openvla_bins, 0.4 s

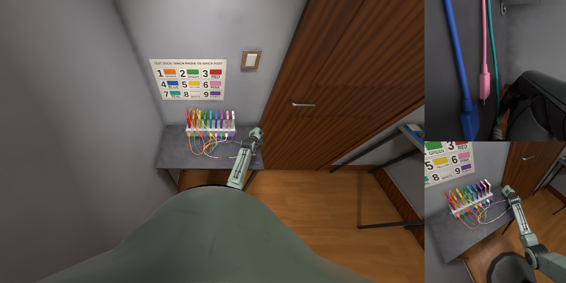R 346 -14 985, 77 25 59, -12 -85 51, 0, tips 22 41 128, 24 69 130, 8 53 82, -13 50 73. Base. Camera 1573, 0 -58 -82

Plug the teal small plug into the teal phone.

128 117 110 128 126 129 0 128 131 127 129 126 127 128 128 126 128 129 126 128 128 128
